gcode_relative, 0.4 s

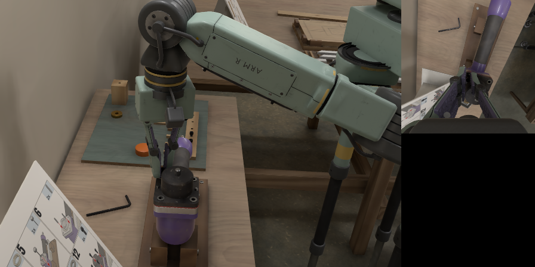R 704 119 199, 1 -1 -100, -100 9 -1, 9. Camera 898 758 666, -32 -79 -52, -94 34 6

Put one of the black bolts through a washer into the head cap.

G91 G1 X-0.1 Y0.3 Z-7.2 A0.0 B0.0 C0.0 S0.0
